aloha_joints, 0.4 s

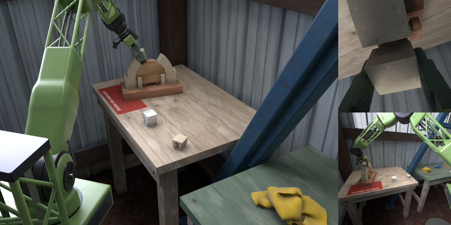R joints -14 48 79 -43 51 -81, 1039 108 212, 28 -47 -84, 85 52 0, 50. Torso joints 642. Base. Camera -512 -571 815, 82 29 -49, 31 -95 -4
[-0.238, 0.831, 1.383, -0.742, 0.884, -1.410, 0.48, 0.642, 0.000, 0.000, 0.000]

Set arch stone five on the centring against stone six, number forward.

[-0.235, 0.840, 1.392, -0.735, 0.861, -1.415, 0.38, 0.642, 0.000, 0.000, 0.000]
